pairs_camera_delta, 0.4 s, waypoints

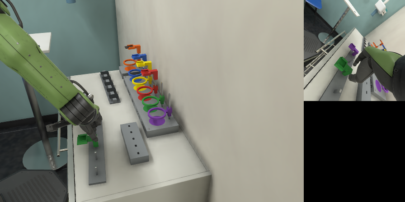R -188 105 825, 20 74 64, -26 -59 76, 19, tips 15 23 124, 16 71 125, 7 44 74, -10 40 66. Base. Camera 602, 0 -84 -54

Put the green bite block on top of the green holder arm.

position x=-1 y=+8 z=+5 rotation rx=-1.3 ry=+1.8 rz=-1.0 grip=-1 thumb thumb_x=+0 thumb_y=+0 thumb_z=+0 index index_x=+0 index_y=+0 index_z=+0 middle middle_x=+0 middle_y=+0 middle_z=+0 ring ring_x=+0 ring_y=+0 ring_z=+0
